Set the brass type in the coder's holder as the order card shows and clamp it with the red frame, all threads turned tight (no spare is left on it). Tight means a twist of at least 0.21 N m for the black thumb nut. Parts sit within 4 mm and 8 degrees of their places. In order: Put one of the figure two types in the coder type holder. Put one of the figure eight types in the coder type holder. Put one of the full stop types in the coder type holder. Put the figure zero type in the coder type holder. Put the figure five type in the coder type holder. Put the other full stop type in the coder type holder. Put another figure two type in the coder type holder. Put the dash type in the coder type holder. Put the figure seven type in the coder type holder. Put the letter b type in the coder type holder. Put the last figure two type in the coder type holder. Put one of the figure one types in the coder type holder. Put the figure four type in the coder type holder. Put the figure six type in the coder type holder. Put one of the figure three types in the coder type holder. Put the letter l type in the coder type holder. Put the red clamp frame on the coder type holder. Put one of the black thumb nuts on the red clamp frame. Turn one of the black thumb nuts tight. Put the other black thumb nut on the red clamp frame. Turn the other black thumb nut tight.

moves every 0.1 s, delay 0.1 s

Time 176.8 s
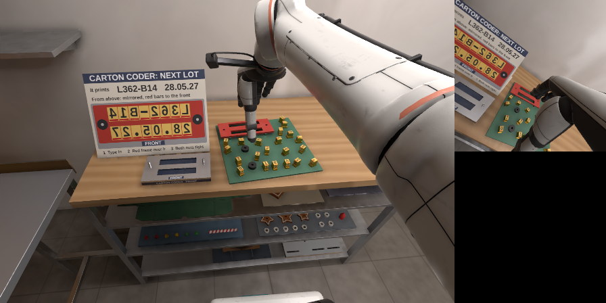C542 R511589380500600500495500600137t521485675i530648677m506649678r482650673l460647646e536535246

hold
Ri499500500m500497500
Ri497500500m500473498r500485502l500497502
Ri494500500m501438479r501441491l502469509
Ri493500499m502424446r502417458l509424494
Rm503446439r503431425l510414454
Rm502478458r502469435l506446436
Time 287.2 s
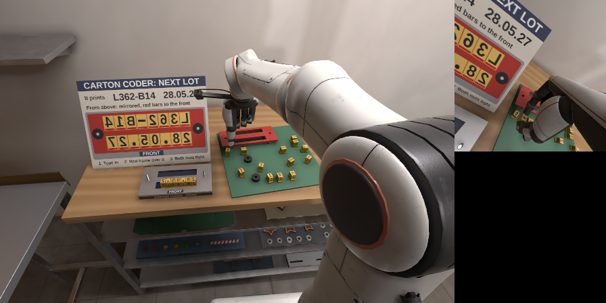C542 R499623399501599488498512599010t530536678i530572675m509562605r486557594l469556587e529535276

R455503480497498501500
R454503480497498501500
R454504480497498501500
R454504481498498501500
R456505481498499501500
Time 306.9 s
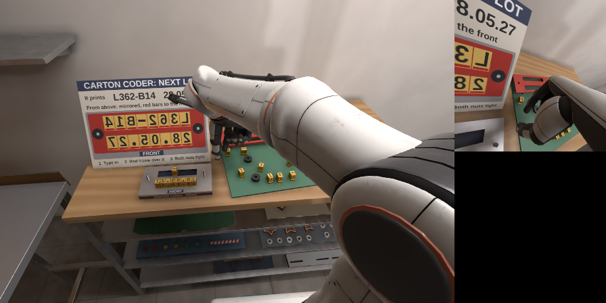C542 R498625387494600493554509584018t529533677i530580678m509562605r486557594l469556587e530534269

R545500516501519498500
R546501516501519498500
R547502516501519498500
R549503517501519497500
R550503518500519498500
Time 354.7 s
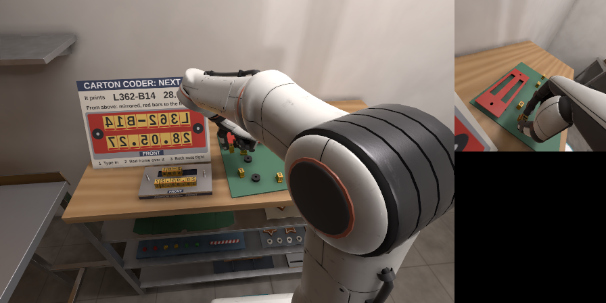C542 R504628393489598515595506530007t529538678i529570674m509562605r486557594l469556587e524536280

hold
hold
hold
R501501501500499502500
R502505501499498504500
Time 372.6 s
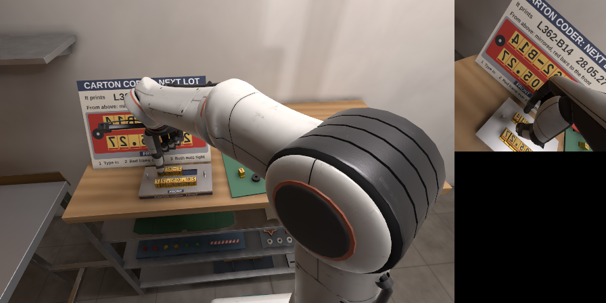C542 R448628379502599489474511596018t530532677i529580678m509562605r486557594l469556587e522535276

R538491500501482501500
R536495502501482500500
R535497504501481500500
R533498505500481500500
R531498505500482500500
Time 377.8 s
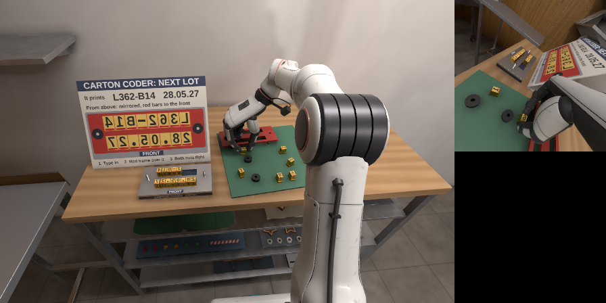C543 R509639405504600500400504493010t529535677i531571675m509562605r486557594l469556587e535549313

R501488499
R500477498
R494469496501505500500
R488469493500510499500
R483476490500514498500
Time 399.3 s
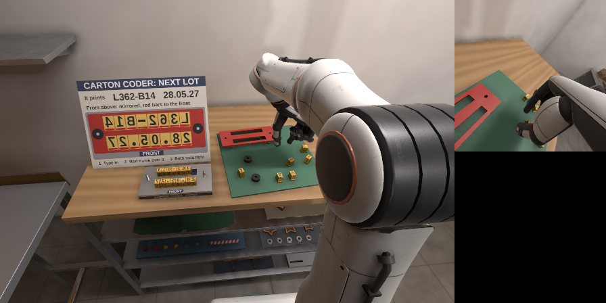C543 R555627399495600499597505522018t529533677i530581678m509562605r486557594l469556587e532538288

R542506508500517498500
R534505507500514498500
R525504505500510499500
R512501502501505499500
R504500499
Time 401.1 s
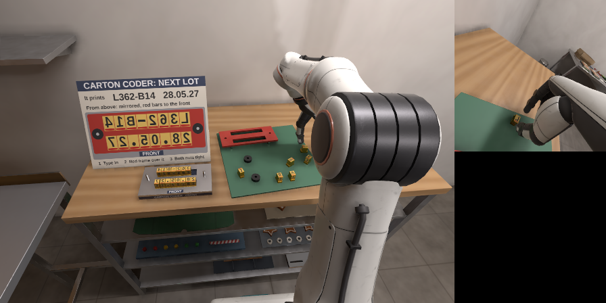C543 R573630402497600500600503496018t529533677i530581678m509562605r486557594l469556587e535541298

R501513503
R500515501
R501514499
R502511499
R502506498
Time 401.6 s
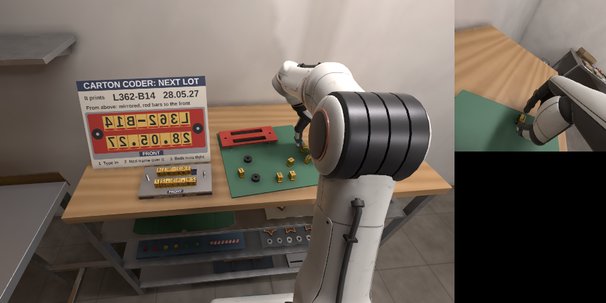C543 R573637404497600500600503496018t529533677i530581678m509562605r486557594l469556587e535543301

hold
hold
hold
Rt500506500i500490497
hold
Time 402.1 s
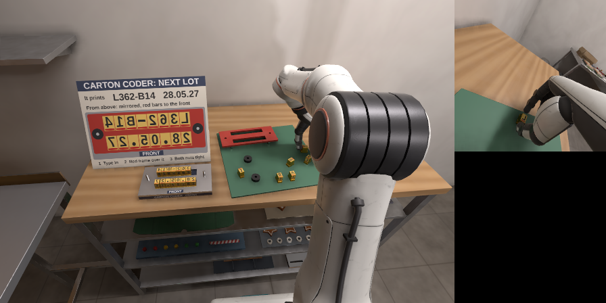C543 R574639404497600501600503496017t529533677i530580678m509562605r486557594l469556587e535543301

Rt499505500
Rt499506500i499494498
Rt499509499i499491496
Rt499511499i499489495
R500499499t499512497i499488494
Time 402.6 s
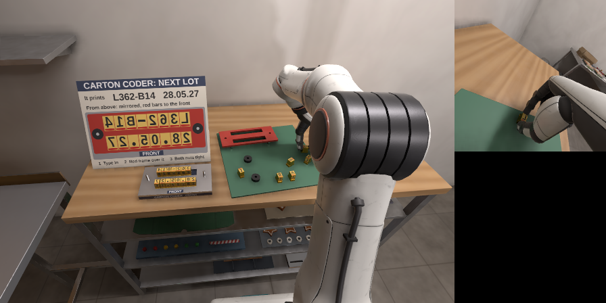C543 R574639404497600501600503496010t528536678i530573676m509562605r486557594l469556587e535543301

Rt501512497i499487494
Rt503512497
hold
hold
R500488499
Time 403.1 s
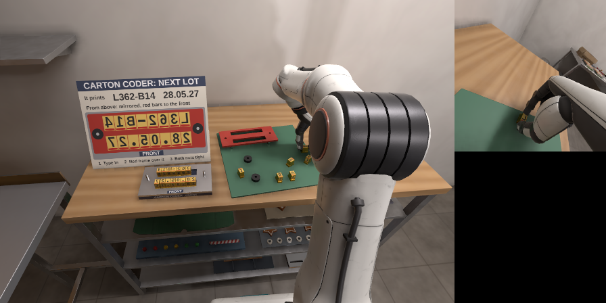C543 R574639404497600501600503496010t529536678i530572675m509562605r486557594l469556587e535543301

R498476499500499500500
R492465498500496500500
R483461495500493501500
R471466492500488502500
R461477490500484502500
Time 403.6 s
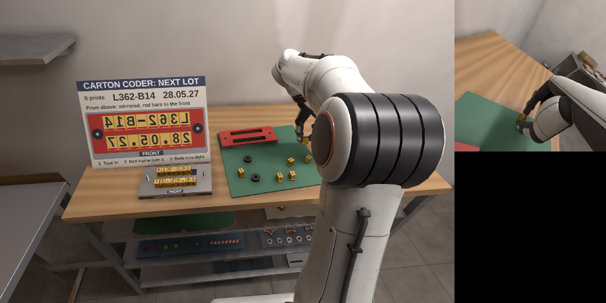C543 R570626403496600501600504501010t530536678i530572675m509562605r486557594l469556587e534540296

R458487490499482502500
R459491490499482502500
R461493490500482502500
R462495491500482503500
R464496491499482503500
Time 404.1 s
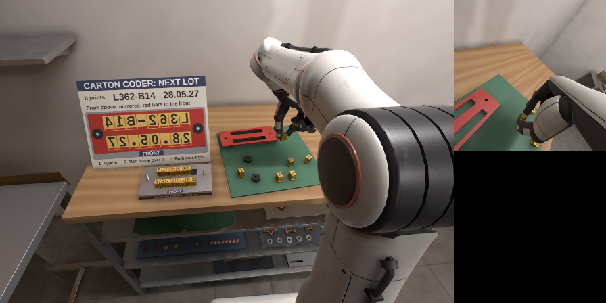C542 R545618398494600498593507537010t530536678i530572675m509562605r486557594l469556587e531535279

R464497491499482503500
R465498492499482503500
R466499492499481502500
R468499493499482502500
R467499492499482503500
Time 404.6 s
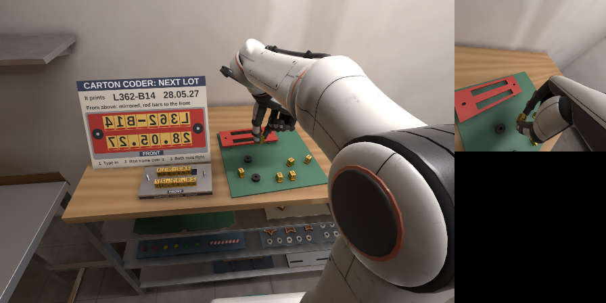C543 R527617394493600493576510564010t530536678i530572675m509562605r486557594l469556587e530534273

R467500492499482503500
R466502492499482502500
R465503493499482502500
R464504492499481502500
R463506491499481502500
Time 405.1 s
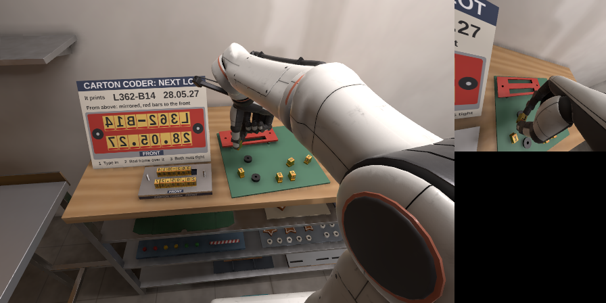C542 R506618389494599488545514588010t530536678i530572675m509562605r486557594l469556587e531534268

R463507491498482502500
R461509492498483502500
R459510492498482502500
R459512491498482502500
R459513491498483502500
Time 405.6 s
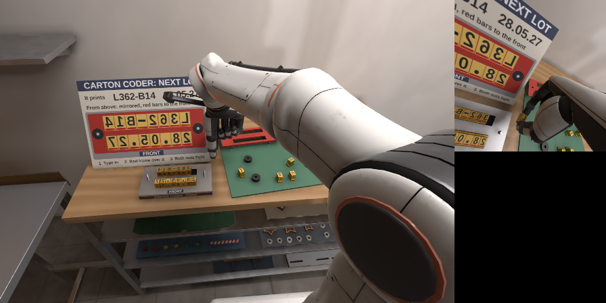C542 R487622385498599483516517597010t530536678i530572675m509562605r486557594l469556587e529534270

R466512492499486502500
R476509494499491502500
R488504497499496502500
hold
R502499500500500501500
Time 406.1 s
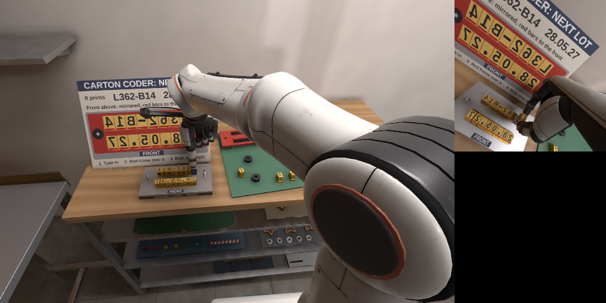C542 R471628381501598481493519598010t530536678i530572675m509562605r486557594l469556587e526535274

hold
R501500500
R501504500499499500500
R500508500497499498500
R500512500
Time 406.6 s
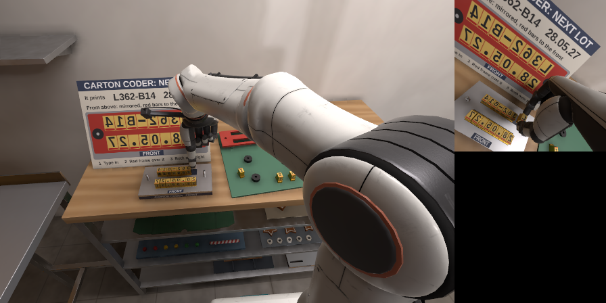C542 R471629382502598479492521598010t530536678i530572675m509562605r486557594l469556587e525535276

R500514500
R501512499
R501509499
R501505500
hold
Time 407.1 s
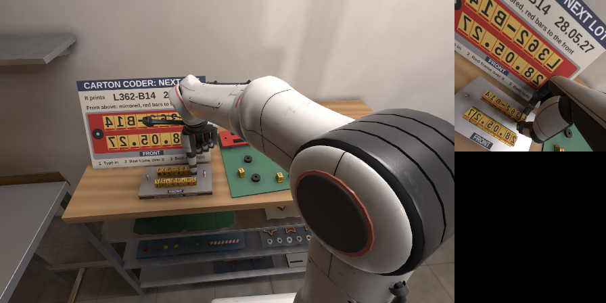C542 R471636382503597478493522597010t530536678i530572675m509562605r486557594l469556587e524535278

R501500501
hold
R501499500502499500500
R501499498505499501500
R501500497506500501500
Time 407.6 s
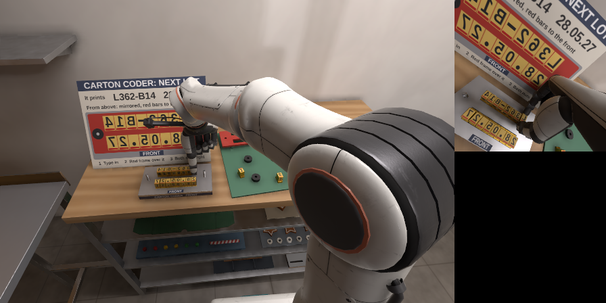C542 R471636382503598479492521597010t530535678i530571675m509562605r486557594l469556587e524535278

R501501496507501500500
R501500496506500500500
R501499496504500501500
R501499498502500501500
R501499499501500500500
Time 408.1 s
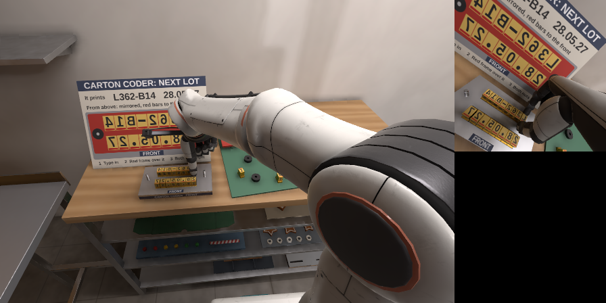C542 R471637381502599489492511599010t530535678i530571675m509562605r486557594l469556587e527534272

hold
hold
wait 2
R502500500
hold
hold
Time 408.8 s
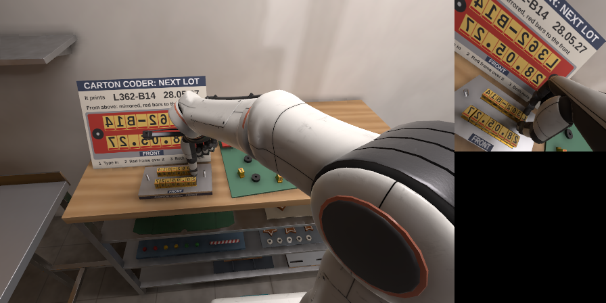C542 R471637381502599490492510599010t530535678i530571675m509562605r486557594l469556587e527534272

hold
Rt503493500i500510503
Rt504490500
Rt505487499
Rt500496500i500505501
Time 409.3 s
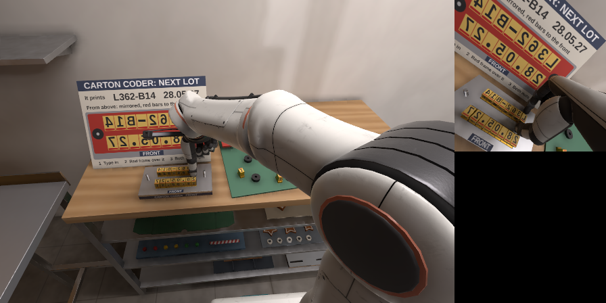C542 R471637381502599490492510599021t533528678i530580677m509562605r486557594l469556587e527534272

Rt496504500i500501500
Rt493511500i500499500
Rt492515500i501497500
Rt499505500i501495500
Rt503498500i500495499
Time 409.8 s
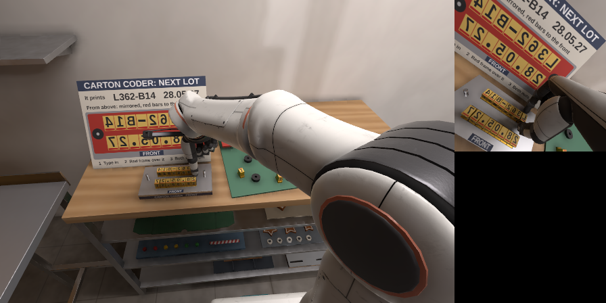C542 R471637381502599490492510599013t526537678i530579678m509562605r486557594l469556587e527534272

Rt508493499i500499499
Rt509491499i499502500
Rt504495500
R501498499t497501500i500503501
R501493499t494504500
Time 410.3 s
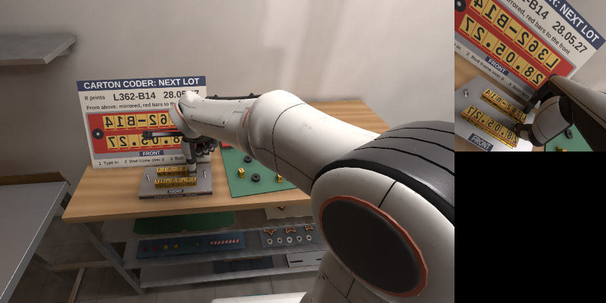C542 R471637381502599490492510599021t534529677i530579677m509562605r486557594l469556587e527534272

R501487500t495504500
R501482500
R501482500
R501488499
hold
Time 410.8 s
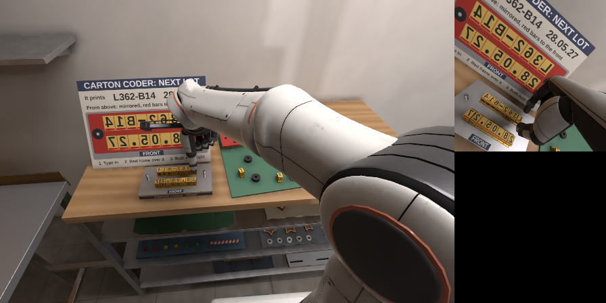C542 R471630381502600490492510599018t529533677i530580678m509562605r486557594l469556587e528534270

hold
hold
Rt492478499i499507500m500497503
Rt495476501m499502508
Rt497483502i499507500m499502508
Rt500492502i500507500m499503508
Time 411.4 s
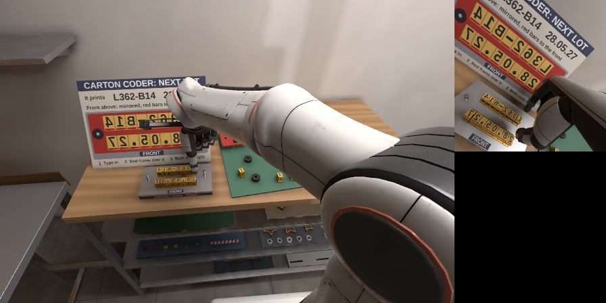C542 R471630381502599490492510599036t524516677i529585678m508561609r486557594l469556587e528534270

Rt499492501i500507500m500504508
Rt498488500i500507500m500504508
Rt498486498i500508500m500504508
Rt499485497i501509500m500505508
Ri500510500m500505508
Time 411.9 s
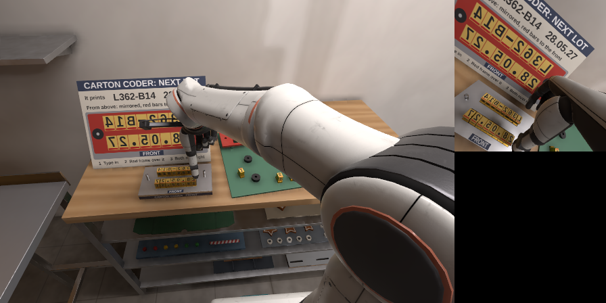C542 R471630381502599490492510599063t522498679i529596678m508567623r486557594l469556587e528534270

Ri501508500m499506508
Ri500505500m499506508
Rm498507508
R502499500m498507507
R509497503m499508507
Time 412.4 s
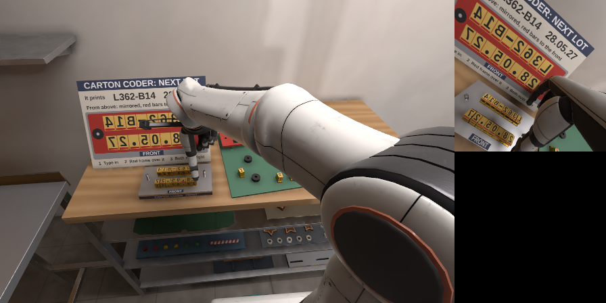C542 R471630381502599490492510599083t522487676i530607678m506576636r486557594l469556587e528534270

R519495506501499500500m500506506
R530492511502499501500m500504505
R538491515502499501500m501502505
R541491520502499500500m501502504
R541493523503498500500m501502504
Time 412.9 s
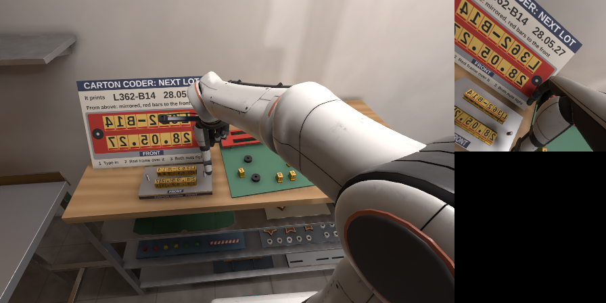C542 R485626387501600492490508599088t522487676i530607678m506585647r486557594l469556587e531534268

R539495527503498500500m500502504
R538497530503498500500m500502504
R534500534503498501500m500502504
R529502536503499501500m500502504
R525505538503499500500m500501504
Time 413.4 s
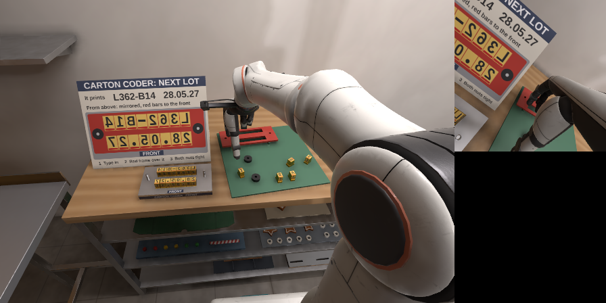C542 R505625404500600497486503599090t522487676i530607678m507588653r486557594l469556587e530535277

R522508539504498500500m500501504
R519510540m500502504
R515510538503499500500m500502504
R510509531503499500500m500503504
R506507521503500501500m500503504
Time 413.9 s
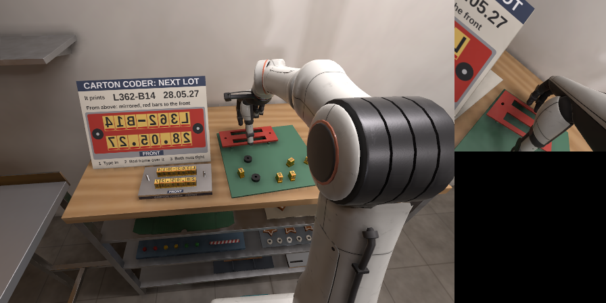C543 R516630425500600500483500599091t522487676i530607678m506591660r486557594l469556587e531540295

R502503510m500503504
R500500502m500502504
Rm500503504
Rm500503504
Rm500503504
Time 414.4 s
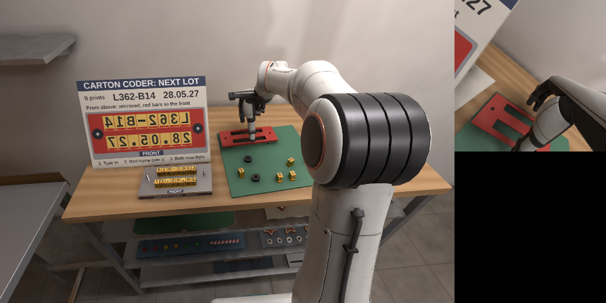C543 R517632430499600502483498599093t522487676i530607678m506596666r486557594l469556587e531541297

Rm500503503
R499499499m500503503
Rm500504503
Rm500503503
R500498499m499503503
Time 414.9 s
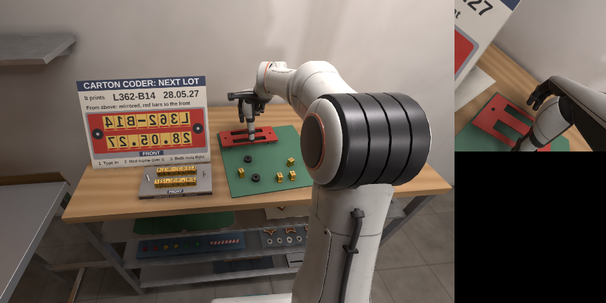C543 R517632430499600503483497599096t522487676i530607678m506602673r486557594l469556587e531541297

Rm499503503
Rm500504503
Rm500504503
hold
hold
hold
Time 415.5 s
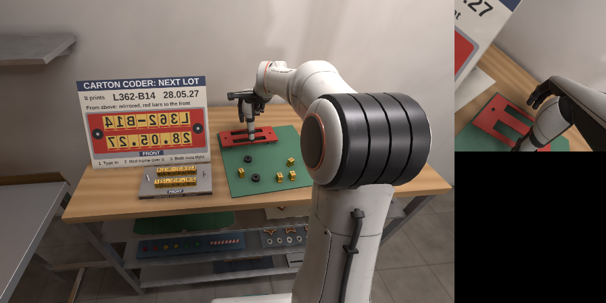C543 R516631430499600503483497599100t522487676i530607678m506608678r486557594l469556587e531541297

R501504498
R501509498
R501513499499500500500
R501513499
R501512499
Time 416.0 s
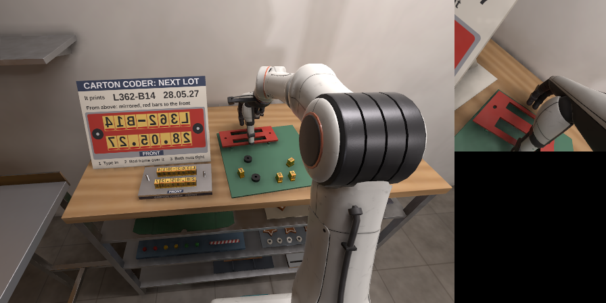C543 R517636430499600501483498599100t522487676i530607678m506608678r486557594l469556587e531541298

R501509499
R500505499
hold
hold
R501499499
Rt499506500i500491500m500491500
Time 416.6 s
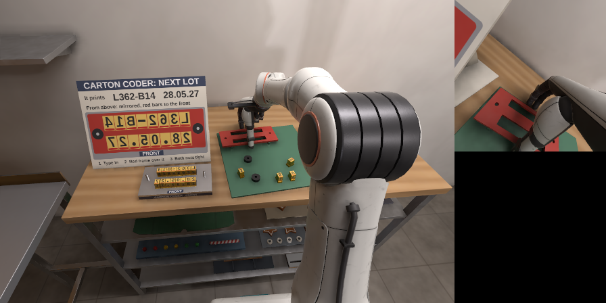C543 R517640430499600502483498599100t522487676i530607678m506608678r486557594l469556587e531542300

hold
Rt500507500
Rt500509500i500495500m500495499
Rt501514501i500494500m500494499
Rt500518502i500492500m500492498
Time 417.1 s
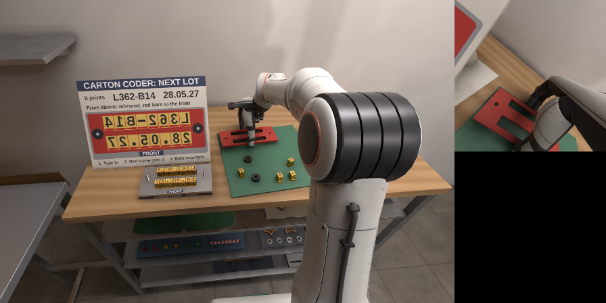C543 R517640430499600502483498599088t521492676i530601678m506601679r486557594l469556587e531542299

Rt500519502i500489499m501490497
Rt499520503i500487498m501487496
Rt498520503m501486495
hold
hold
R500489499
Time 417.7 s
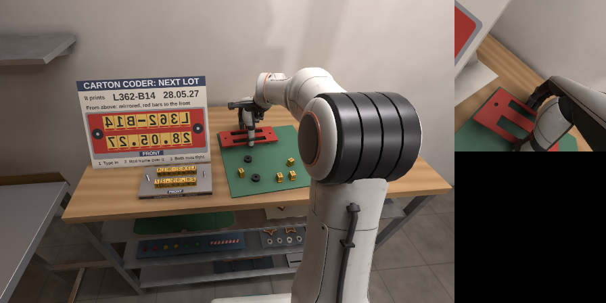C543 R517640430499600502483498599087t521492676i530599679m506599678r486557594l469556587e531542299

R500477499
R500462496
R499454489
R498453479
R495459468
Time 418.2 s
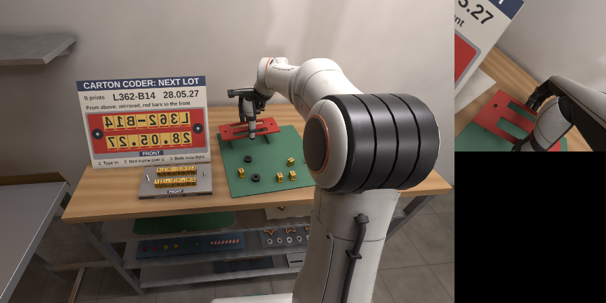C543 R516626427499600502483498599087t521491676i530599679m506599678r486557594l469556587e531539294

R492469460500501500500
R489476456
R485482454499501500500
R481486453498502500500
R477491455
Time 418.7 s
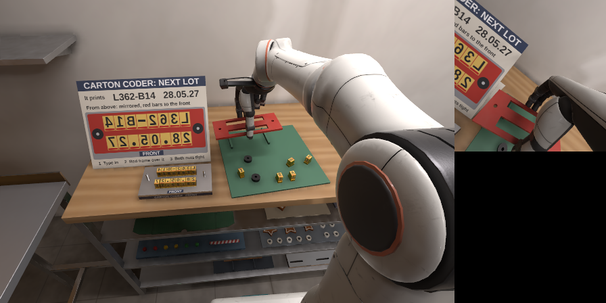C543 R511610407499600504485496599087t520491676i530599679m506599678r486557594l469556587e532534270

R472494456498501500500
R467497461499502500500
R461499465
R456502471498501500500
R455504478498502500500
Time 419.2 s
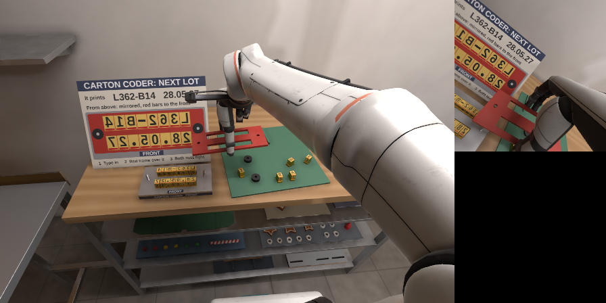C542 R494608385499600504489496599087t520491676i530599679m506599678r486557594l469556587e536534253

R452507483
R451510487499501500500
R452514490
R454520493
R463528496499501501500
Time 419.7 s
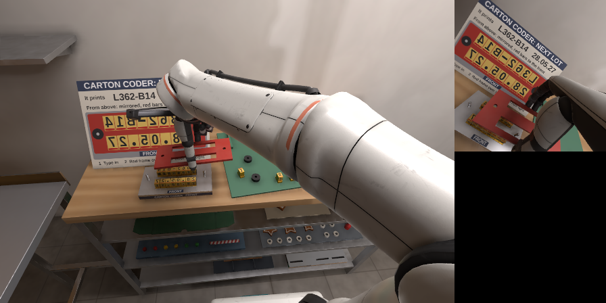C542 R468613376500600503492497600087t520491676i530599679m506599678r486557594l469556587e535534259

R470533498
R483530499
R495523499
R501512499
R502503500
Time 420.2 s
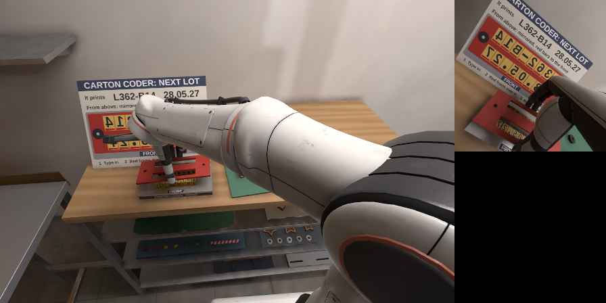C542 R454630375500600502493498600087t520491676i530599679m506599678r486557594l469556587e527534268

hold
hold
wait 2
R502498500
R503498500
hold
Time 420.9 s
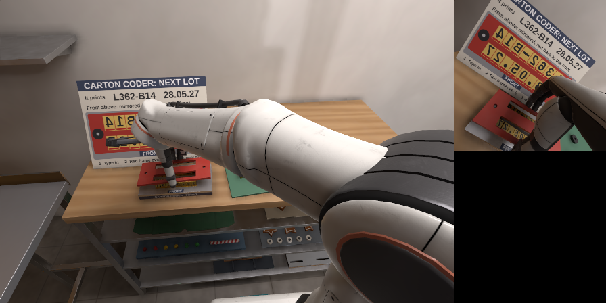C542 R454630376499600502493498600087t520491676i530599679m506599678r486557594l469556587e528534268

hold
hold
R501499500500501503500
R501500501500501505500
R502501500500501504500
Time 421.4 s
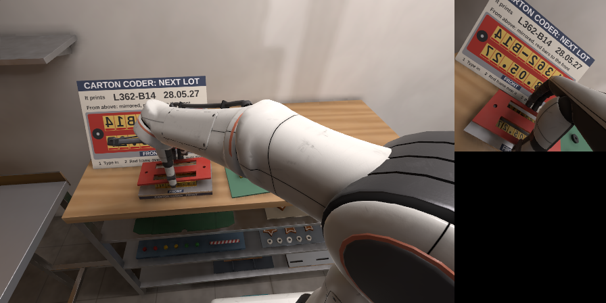C542 R455630376496600502494497600087t520491676i530599679m506599678r486557594l469556587e528534268

hold
R501500499
R501502500
R501504500
R501505499
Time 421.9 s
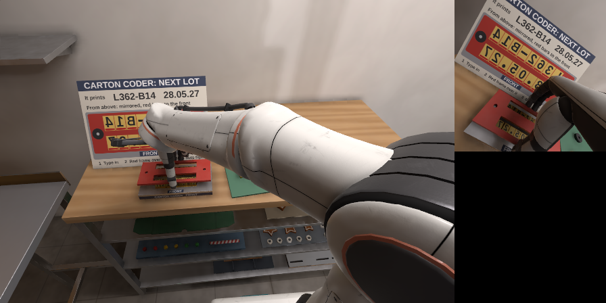C542 R454632376494600503495497600087t520491676i530599679m506599678r486557594l469556587e528534268

R501505499
R501505499
R501505499
R501505499
R501505500
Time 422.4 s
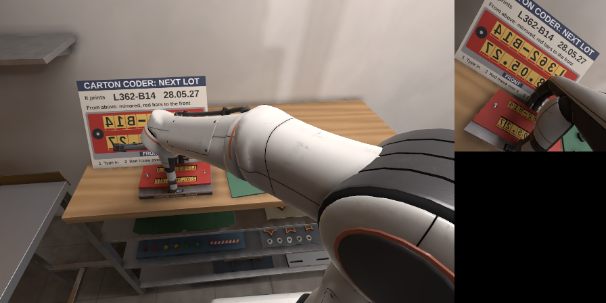C542 R454635376494600502495497600087t520491676i530599679m506599678r486557594l469556587e527534269

R501505500
R501503499
hold
Rt502509501i499501499m499500500
Rt502511502i498504499
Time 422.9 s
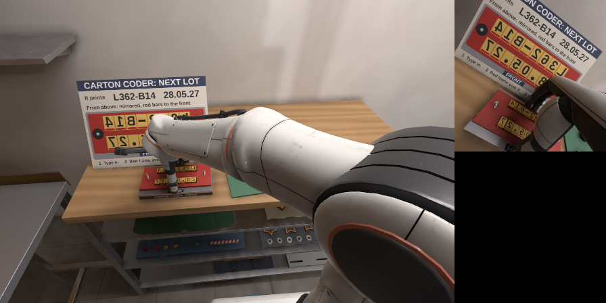C542 R454638376494600503495497600087t521491676i530599679m506599678r486557594l469556587e527534269

Rt502514502i498505499m498499501
R502499500499500500500t502516503i499501499m499496500
Rt503517503i501497499m499494500
Rt502517503i501495500m501490498
hold
